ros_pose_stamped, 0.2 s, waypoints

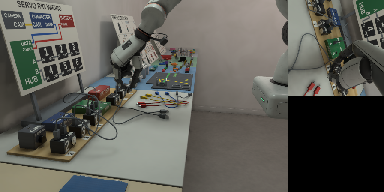R 675 24 107, 1 -39 -92, 85 50 -20, 0, tips 30 55 175, 31 88 178, 8 53 98, -14 52 85, -30 52 79. Base. Camera 393 976 344, 22 -94 -28, -97 -23 1
pose: {position: {x: 0.6750, y: 0.0242, z: 0.1068}, orientation: {x: 0.472, y: 0.859, z: -0.173, w: 0.101}}
gripper: {position: 0.0000}
thumb: {thumb_x: 0.0297, thumb_y: 0.0552, thumb_z: 0.1749}
index: {index_x: 0.0308, index_y: 0.0878, index_z: 0.1784}
middle: {middle_x: 0.0079, middle_y: 0.0525, middle_z: 0.0977}
ring: {ring_x: -0.0139, ring_y: 0.0522, ring_z: 0.0850}
little: {little_x: -0.0300, little_y: 0.0522, little_z: 0.0795}
base: {forward: 0.0000, left: 0.0000, turn_left: 0.000}

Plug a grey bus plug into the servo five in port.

pose: {position: {x: 0.6885, y: 0.0260, z: 0.1081}, orientation: {x: 0.444, y: 0.871, z: -0.138, w: 0.161}}
thumb: {thumb_x: 0.0299, thumb_y: 0.0610, thumb_z: 0.1729}
index: {index_x: 0.0303, index_y: 0.0820, index_z: 0.1768}
ring: {ring_x: -0.0140, ring_y: 0.0515, ring_z: 0.0857}
little: {little_x: -0.0291, little_y: 0.0523, little_z: 0.0794}
base: {forward: 0.0001, left: 0.0000, turn_left: 0.000}
